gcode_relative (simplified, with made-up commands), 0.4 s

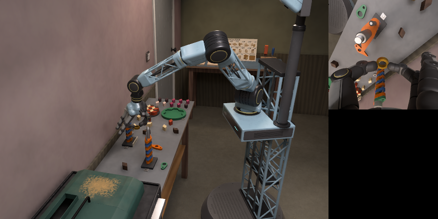R 740 44 232, 7 -12 -99, 95 31 3, 23, tips 0 -26 158, 30 108 170, 0 20 160, -30 104 172. Base. Camera 708 1483 1017, -8 -90 -43, -99 10 -2

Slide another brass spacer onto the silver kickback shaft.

G91 G1 X-47.3 Y34.1 Z37.4 A-0.6 B0.1 C-20.0 S8.9
